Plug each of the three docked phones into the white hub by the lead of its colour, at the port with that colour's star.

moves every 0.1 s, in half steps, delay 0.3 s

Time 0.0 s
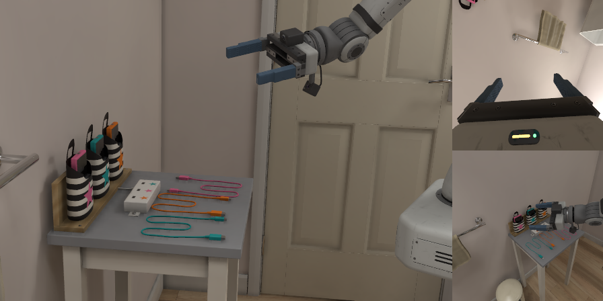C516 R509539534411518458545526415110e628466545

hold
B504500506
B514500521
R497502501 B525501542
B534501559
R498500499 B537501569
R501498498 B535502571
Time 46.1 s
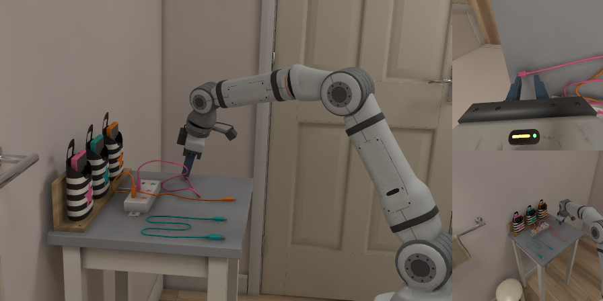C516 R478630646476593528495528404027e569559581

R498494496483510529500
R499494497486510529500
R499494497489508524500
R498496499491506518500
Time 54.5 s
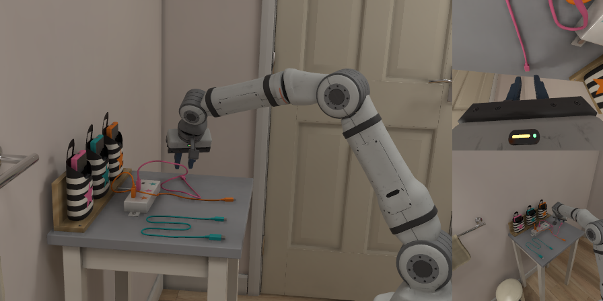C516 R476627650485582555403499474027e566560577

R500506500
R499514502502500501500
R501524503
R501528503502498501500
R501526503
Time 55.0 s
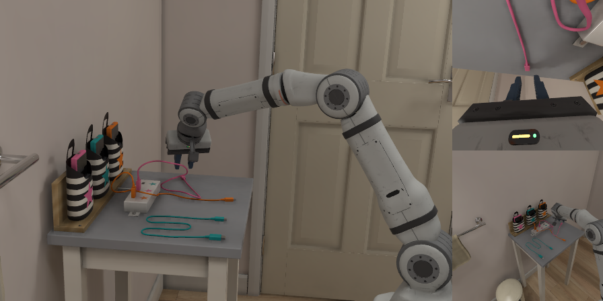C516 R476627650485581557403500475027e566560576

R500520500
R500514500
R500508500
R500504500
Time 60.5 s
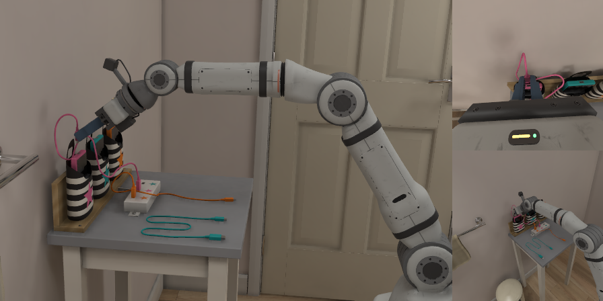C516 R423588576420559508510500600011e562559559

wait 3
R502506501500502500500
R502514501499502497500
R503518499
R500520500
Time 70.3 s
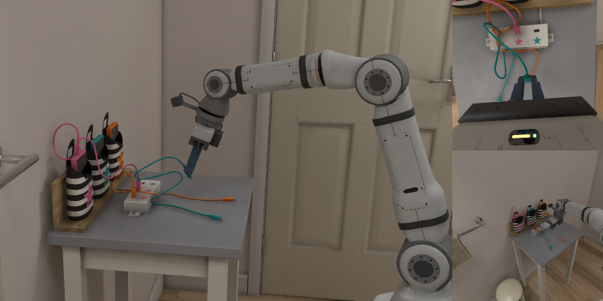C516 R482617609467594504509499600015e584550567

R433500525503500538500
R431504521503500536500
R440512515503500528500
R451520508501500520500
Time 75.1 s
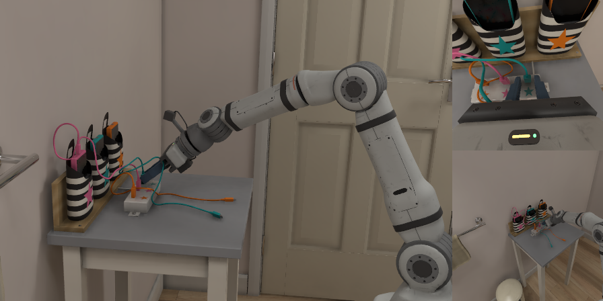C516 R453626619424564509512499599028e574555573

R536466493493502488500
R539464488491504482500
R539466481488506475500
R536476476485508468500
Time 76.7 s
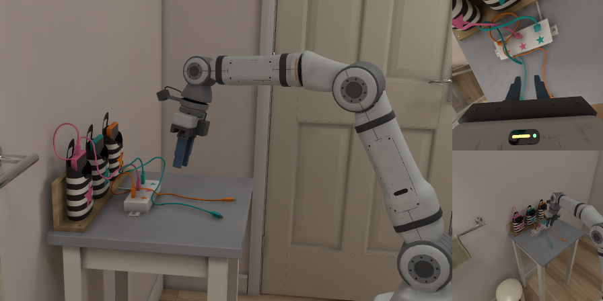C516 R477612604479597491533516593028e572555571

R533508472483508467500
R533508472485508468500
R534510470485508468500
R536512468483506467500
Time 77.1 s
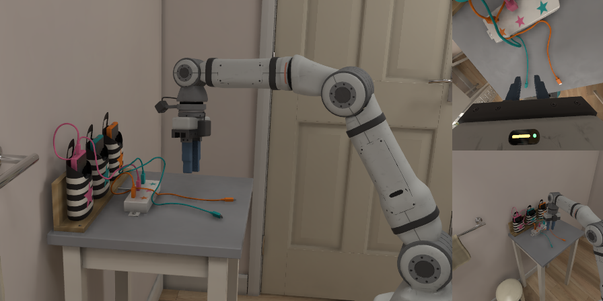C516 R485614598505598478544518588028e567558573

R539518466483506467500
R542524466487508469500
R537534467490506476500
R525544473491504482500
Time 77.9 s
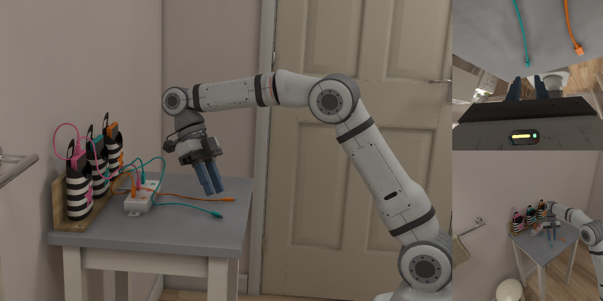C516 R499622585539583459558513580028e561562574

R500500500
hold
hold
hold
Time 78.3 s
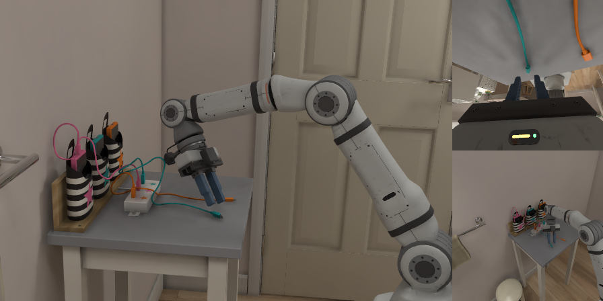C516 R500628584541580456560513579028e560563575

R500500500505500496495
R498502499513500492500
R498502496522502488500
R499502494528502483500
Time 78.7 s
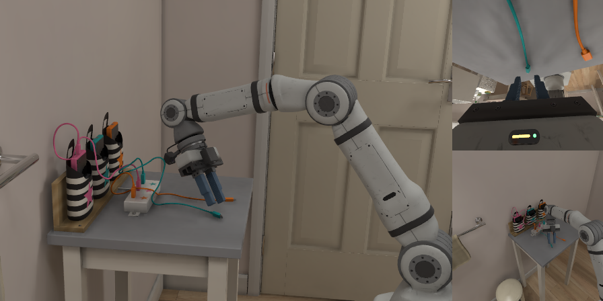C516 R500628584541580457560512579028e560563575

R499502494529502481500
R496504495528502483500
R498508499524502485500
R502514501519500489500
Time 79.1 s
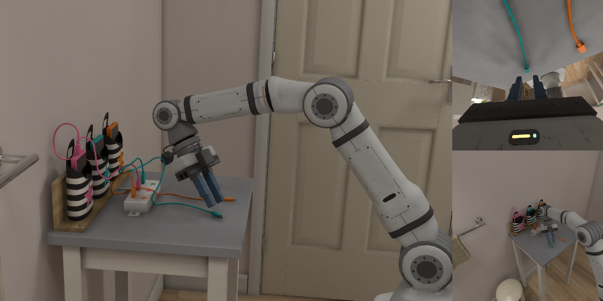C516 R500628583549582470561492579023e558564572

R502520504512500493500
R504522505
R504520505
R502514504
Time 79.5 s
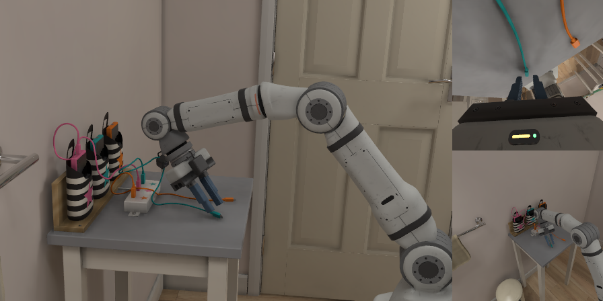C516 R499631583557580483560474576023e554566569

hold
hold
R502502501500500500477
hold
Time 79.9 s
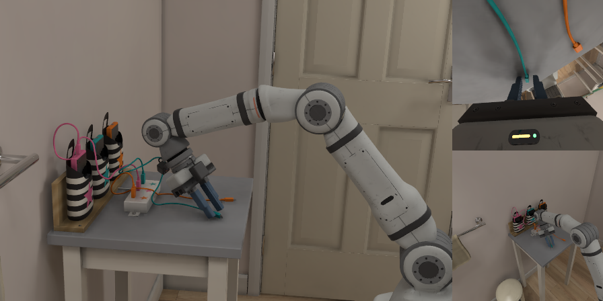C516 R500634583557580483560473575023e553567569

hold
hold
hold
hold
hold
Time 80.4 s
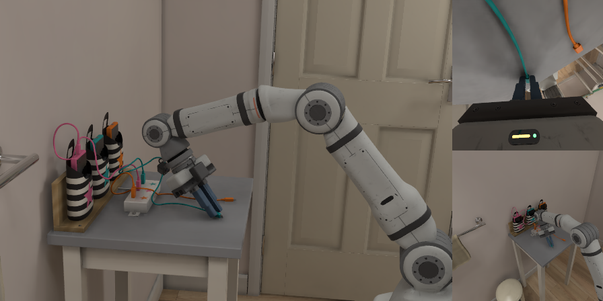C516 R500634584557580483560473575008e553567569

hold
R504496498496498502500
R511492495491496506500
R519490489483494511500
R526494486478492514500
R527496485474490517500
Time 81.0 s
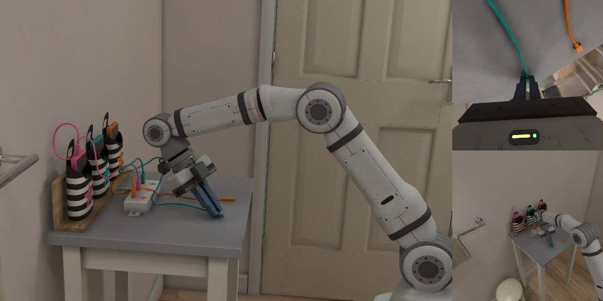C516 R500634583556581482559475577007e554566569

R530498484473490518500
R530500484474492517500
R527502485478492514500
R519504489483494511500
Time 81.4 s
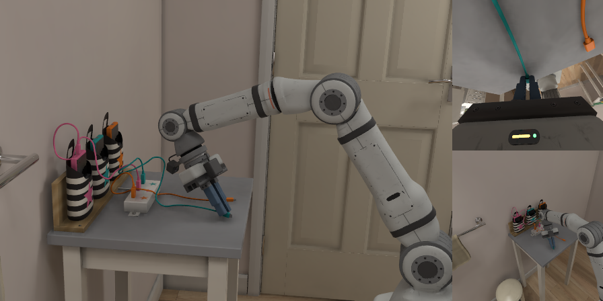C516 R506633580549583472556494583007e561561569

R514504493491496506519
R507502497496498502500
hold
R500500500
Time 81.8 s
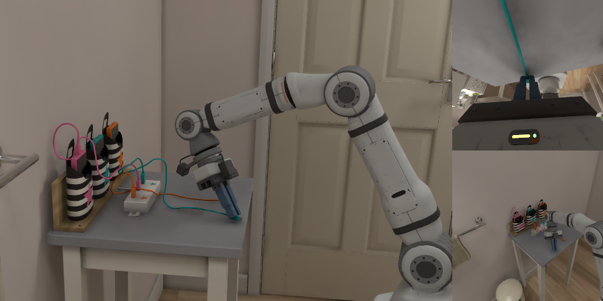C516 R511633578543582463551512585007e568557569

hold
hold
R500498500
R500490500
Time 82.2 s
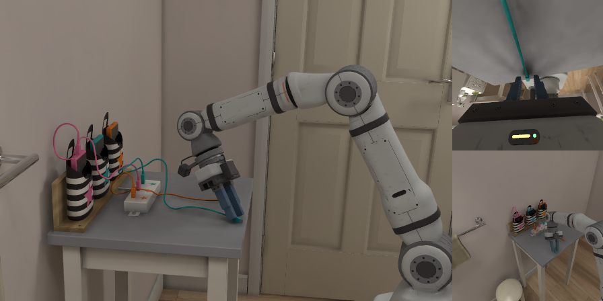C516 R511634577543582462551513585026e569557569

R500482500501498498500
R501476503506496494500
R499476504512492489500
R498482503512490489500
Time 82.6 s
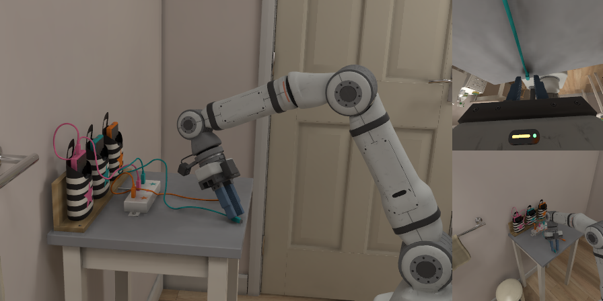C516 R511632577543582463551512585026e569556569

R498488503509492489500
hold
R501498503502498497500
hold
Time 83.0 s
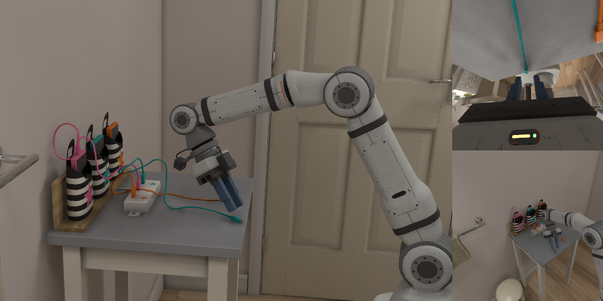C516 R511628578549582470547504588026e567557568

hold
hold
R499504497503504507497
R501510496505506511500
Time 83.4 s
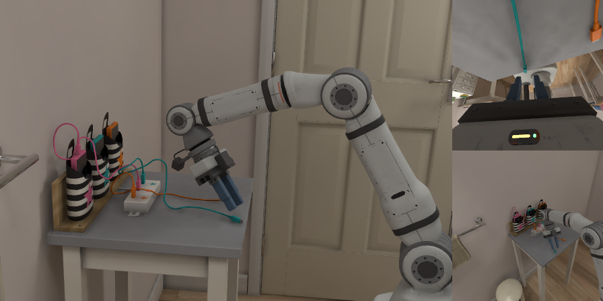C516 R511628579553581474545500589026e566558567

R503516495508508513500
R501524496508510513500
R499522497505506511500
R500520500503502507500
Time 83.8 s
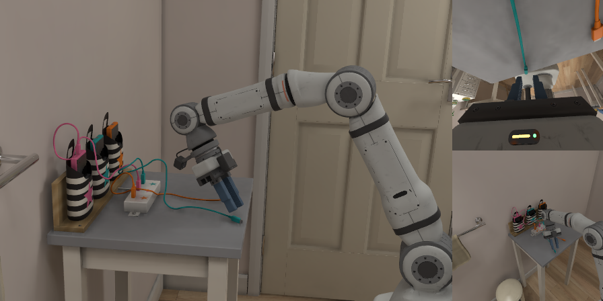C516 R511629578549583474547500588023e568557567

R499516502
R500510500
hold
hold
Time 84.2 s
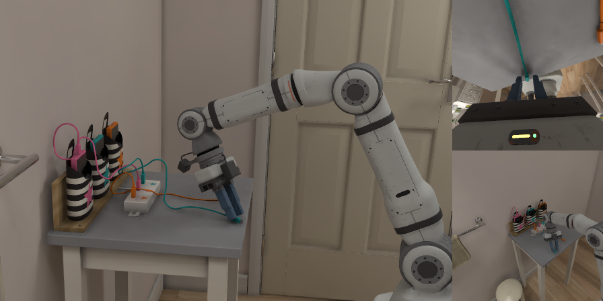C516 R511634577541588475551500586023e571555566

R500500500500500500477
hold
hold
hold
hold
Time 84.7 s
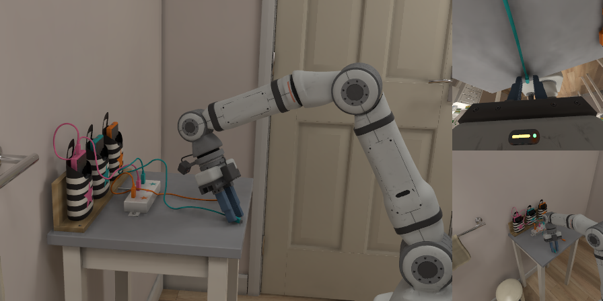C516 R511635577541588475551500586023e571555566

hold
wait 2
R504496493504502498500
R512492486507506497500
R518488476512510496500
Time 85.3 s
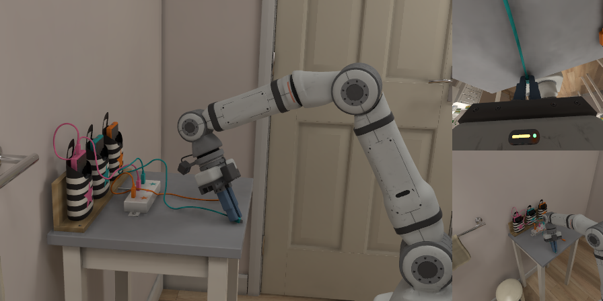C516 R511635577541588475551500586007e571555566

R524488471519514493500
R527490467523518491500
R528494466526520491500
R528498466526520491500
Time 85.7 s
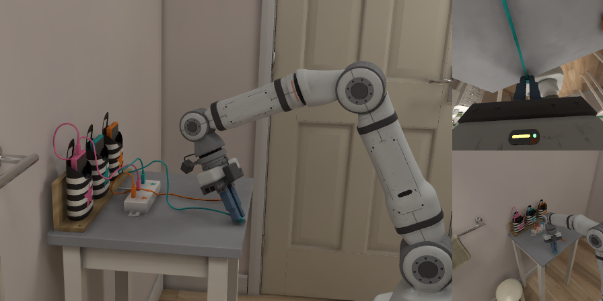C516 R513634576542588477553496584007e573554564

R529500464526520491500
R528500466526520491500
R528502466526520491500
R527508467526520491500
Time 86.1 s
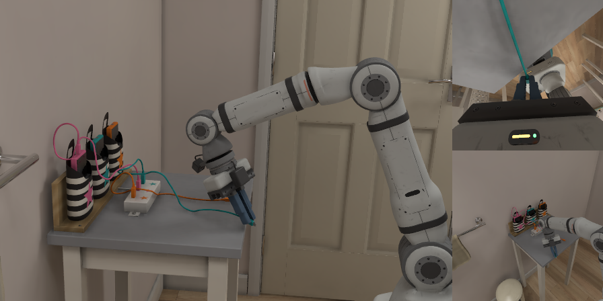C516 R519632568546588488564477573007e579551559

R527512467526520491500
R526516469523518491500
R524516471520516492500
R520514477515512496500
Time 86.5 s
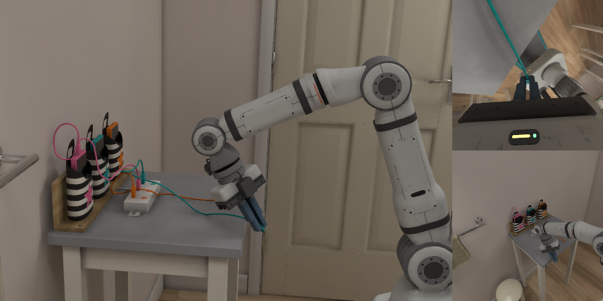C516 R525633560550586498572460556007e582549555

R513510484509508497520
R506504492
hold
hold
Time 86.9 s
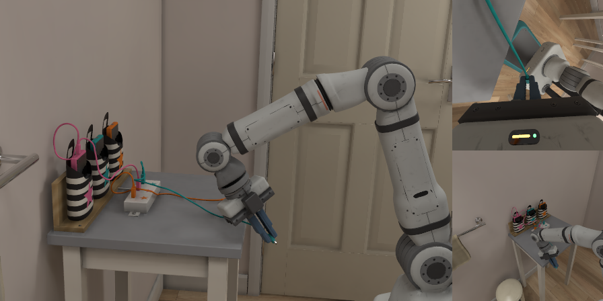C516 R530637554555583504575448541007e582549552

hold
hold
hold
R500496500498496506500
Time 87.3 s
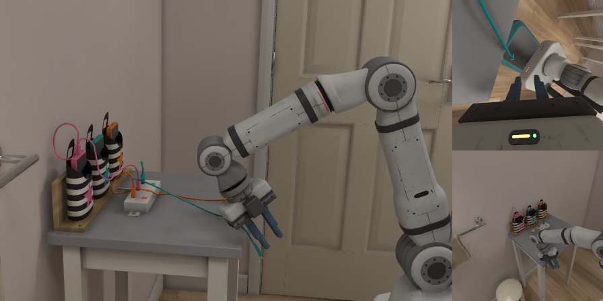C516 R531637553556583505575447539027e582549552

R497494501495492511500
R497488501491486518500
R496486499487482520500
R496484499487480523500
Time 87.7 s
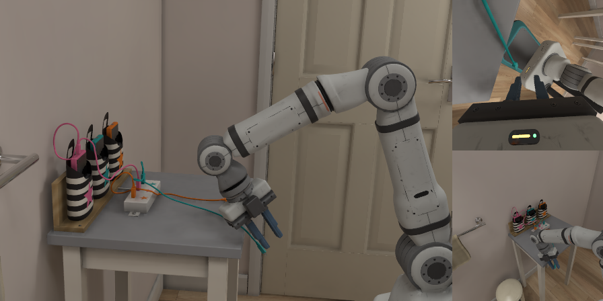C516 R531637553555584505576448540027e583549552

R493484500487480523500
R494486498489484519500
R497490498491488513500
R498496499496494507500
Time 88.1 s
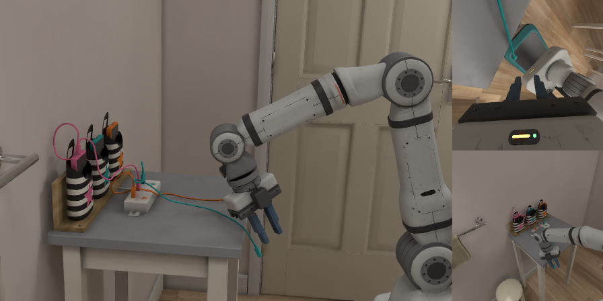C516 R530635553544590504577461551027e591547552

R499498502
hold
hold
hold
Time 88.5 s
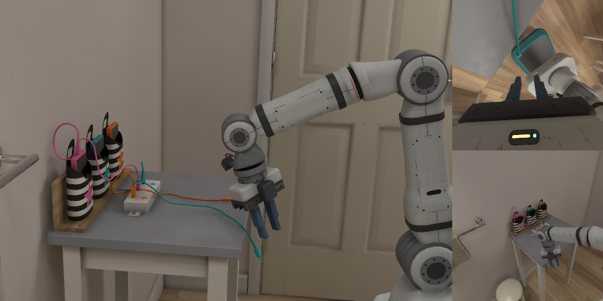C516 R529632553532595501575474561027e597545552

hold
hold
hold
hold
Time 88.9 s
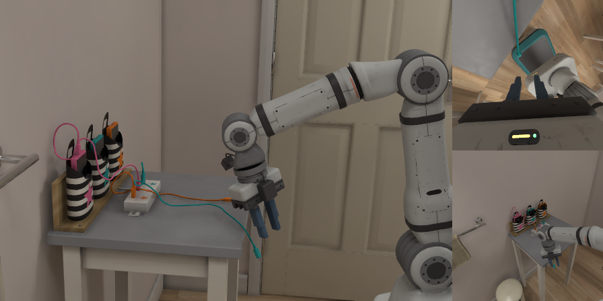C516 R529632553532595501575474561027e597545552

hold
R498504503501498506500
R496510507503496509500
R497514508505492518500
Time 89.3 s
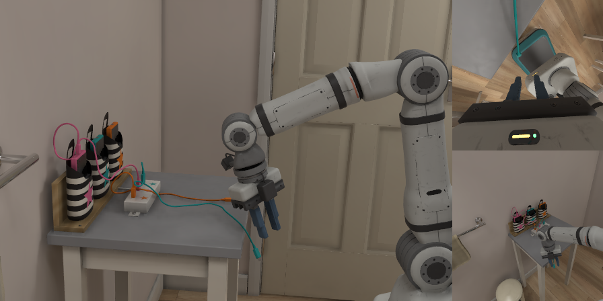C516 R529632553532595501575474561027e597545552

R496514507506490523500
R498510506508490527500
R497508505508488527500
R498508503509488530500
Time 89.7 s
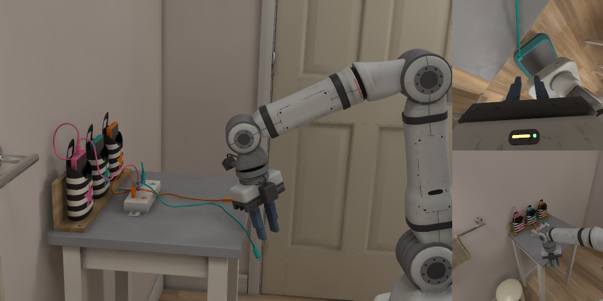C516 R528634554527596503575477562027e600545552

R498508503508488532500
R501510503509488530500
R499510504509488530500
R498514503509488530500
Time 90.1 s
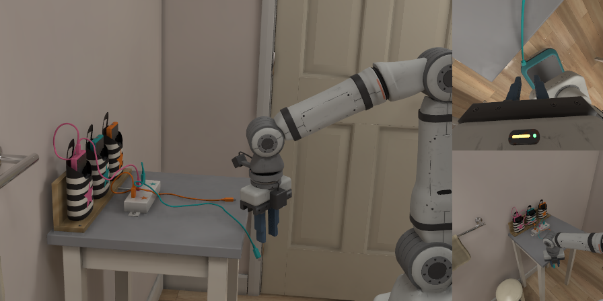C516 R527636555504599511572489568027e611544552

R497516505508488527500
R497518505507492519500
R498514503504496512500
R499508502
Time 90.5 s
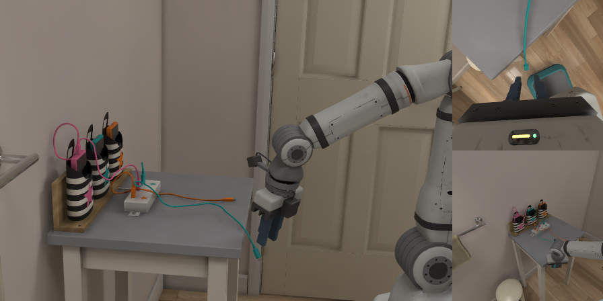C516 R527639556481597517567500574027e623544553

R499504502
hold
hold
hold
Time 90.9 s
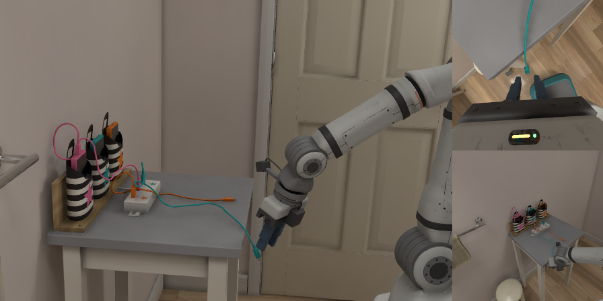C516 R527642557470594519564505577027e626544553

R495508504
R489516509
R485522512
R485520512502500501500
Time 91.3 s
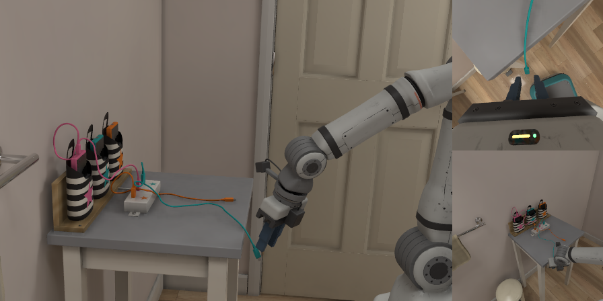C516 R526642557470594519564505577027e626544553

R489516509
R492512504
R496506502
hold
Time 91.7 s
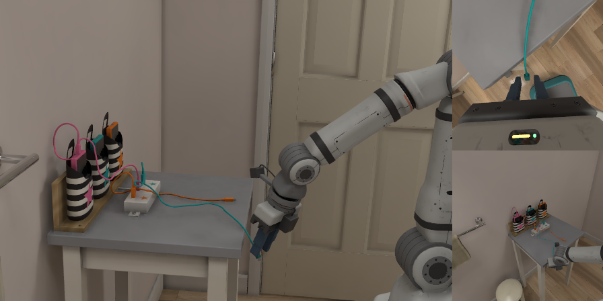C516 R523646559470593520564504577027e621544552

hold
R500500500500500500473
hold
hold
hold
